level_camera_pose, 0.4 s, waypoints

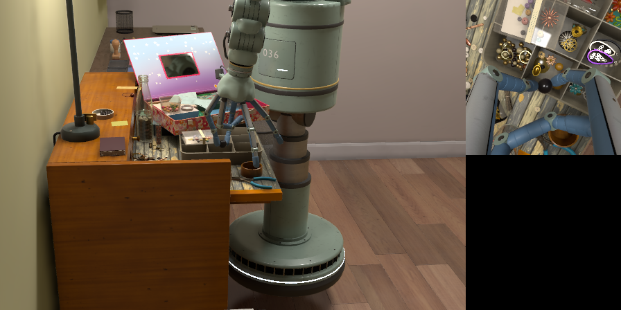R -6 583 1498, -15 99 7, 90 17 -39, 182, tips 0 -21 190, 26 -8 194, 84 116 167, -84 115 167, 37 12 116. Camera 641, 1 38 93, 100 -2 0
R499646624485599507590517461182t500500500i500500500m500500500r500500500l500500500

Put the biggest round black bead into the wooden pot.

R508644615480598505589520459182t500505498i490504497m500500501l500500501
